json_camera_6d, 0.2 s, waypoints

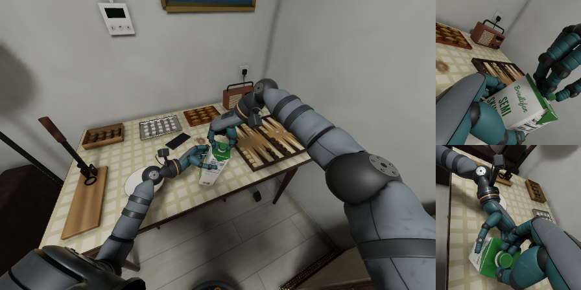R 13 3 504, -1 73 68, -98 -14 14, 27, tips 15 21 124, 23 63 125, 6 63 125, -10 40 66, -22 39 60. L -14 52 561, 96 20 18, -1 71 -70, 62, tips 15 -8 125, 21 -85 126, 4 -86 125, -12 -86 122, -27 -86 109. Camera 581, 0 -74 -68
{"right": {"position": [0.013, 0.003, 0.504], "rotation": [-0.200, 0.666, -0.718, -0.980, -0.142, 0.141], "gripper": 0.027, "thumb": [0.015, 0.021, 0.124], "index": [0.023, 0.063, 0.125], "middle": [0.006, 0.063, 0.125], "ring": [-0.010, 0.040, 0.066], "little": [-0.022, 0.039, 0.060]}, "left": {"position": [-0.014, 0.052, 0.561], "rotation": [0.270, -0.675, -0.686, -0.012, 0.710, -0.704], "gripper": 0.062, "thumb": [0.015, -0.008, 0.125], "index": [0.021, -0.085, 0.126], "middle": [0.004, -0.086, 0.125], "ring": [-0.012, -0.086, 0.122], "little": [-0.027, -0.086, 0.109]}}

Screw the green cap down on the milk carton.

{"right": {"position": [0.015, 0.005, 0.506], "rotation": [-0.367, 0.634, -0.681, -0.930, -0.248, 0.270], "gripper": 0.024, "thumb": [0.015, 0.021, 0.124], "index": [0.024, 0.060, 0.125], "middle": [0.005, 0.063, 0.125], "ring": [-0.010, 0.040, 0.066], "little": [-0.021, 0.039, 0.059]}, "left": {"position": [-0.015, 0.054, 0.563], "rotation": [0.273, -0.681, -0.679, -0.011, 0.704, -0.710], "gripper": 0.047, "thumb": [0.014, -0.025, 0.123], "index": [0.021, -0.079, 0.125], "middle": [0.005, -0.082, 0.125], "ring": [-0.013, -0.084, 0.122], "little": [-0.027, -0.081, 0.110]}}
